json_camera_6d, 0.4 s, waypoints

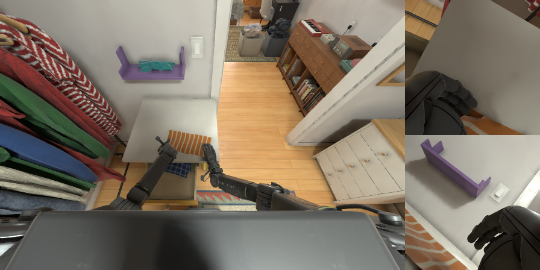R 12 93 822, -23 -30 93, -19 -92 -35, 50, tips 12 6 104, 17 68 105, 4 68 105, -10 69 102, -23 70 92. L -224 48 828, 7 -49 87, 69 -61 -40, 45, tips 13 -11 104, 17 -69 105, 3 -68 105, -11 -69 102, -23 -70 91. Base. Head 0 57. Camera 1599, 0 -54 -84
{"right": {"position": [0.012, 0.093, 0.822], "rotation": [-0.953, 0.259, -0.156, -0.193, -0.918, -0.346], "gripper": 0.050, "thumb": [0.012, 0.006, 0.104], "index": [0.017, 0.068, 0.105], "middle": [0.004, 0.068, 0.105], "ring": [-0.010, 0.069, 0.102], "little": [-0.023, 0.070, 0.092]}, "left": {"position": [-0.224, 0.048, 0.828], "rotation": [-0.725, -0.624, -0.290, 0.685, -0.611, -0.397], "gripper": 0.045, "thumb": [0.013, -0.011, 0.104], "index": [0.017, -0.069, 0.105], "middle": [0.003, -0.068, 0.105], "ring": [-0.011, -0.069, 0.102], "little": [-0.023, -0.070, 0.091]}, "base": [0.000, 0.000, 0.000], "head": [0.001, 1.000]}

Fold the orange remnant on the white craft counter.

{"right": {"position": [0.013, 0.093, 0.822], "rotation": [-0.954, 0.258, -0.155, -0.194, -0.921, -0.336], "gripper": 0.049, "thumb": [0.013, 0.008, 0.104], "index": [0.017, 0.068, 0.106], "middle": [0.004, 0.068, 0.106], "ring": [-0.010, 0.069, 0.102], "little": [-0.023, 0.070, 0.092]}, "left": {"position": [-0.224, 0.048, 0.827], "rotation": [-0.727, -0.623, -0.289, 0.682, -0.606, -0.409], "gripper": 0.045, "thumb": [0.013, -0.011, 0.104], "index": [0.017, -0.069, 0.105], "middle": [0.003, -0.068, 0.105], "ring": [-0.010, -0.068, 0.102], "little": [-0.023, -0.070, 0.092]}, "base": [0.000, 0.000, -0.001], "head": [0.001, 0.999]}
